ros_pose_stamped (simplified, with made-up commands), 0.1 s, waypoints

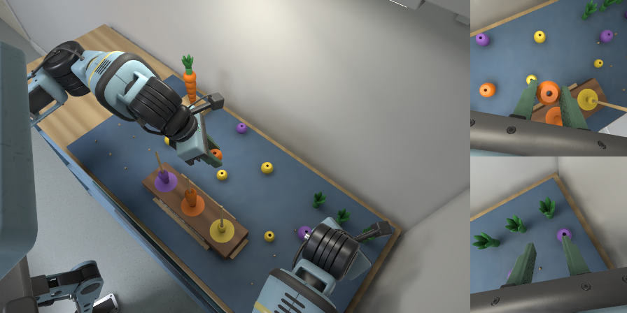R 785 -278 96, 56 6 -82, 9 -100 -1, 40. L 604 17 180, 45 -16 -88, -32 -95 1, 33. Base. Camera 449 -342 774, 27 47 -84, 88 -47 3
right_pose: {position: {x: 0.7848, y: -0.2779, z: 0.0955}, orientation: {x: -0.954, y: -0.042, z: -0.297, w: 0.017}}
right_gripper: {position: 0.0396}
left_pose: {position: {x: 0.6042, y: 0.0165, z: 0.1802}, orientation: {x: 0.957, y: -0.159, z: 0.240, w: 0.044}}
left_gripper: {position: 0.0326}
base: {forward: 0.0000, left: 0.0000, turn_left: 0.000}

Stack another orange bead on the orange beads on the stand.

right_pose: {position: {x: 0.8103, y: -0.3005, z: 0.0874}, orientation: {x: -0.949, y: -0.013, z: -0.314, w: 0.003}}
left_pose: {position: {x: 0.5589, y: -0.0026, z: 0.2104}, orientation: {x: 0.958, y: -0.159, z: 0.236, w: 0.044}}
left_gripper: {position: 0.0312}
base: {forward: 0.0003, left: 0.0005, turn_left: 0.000}
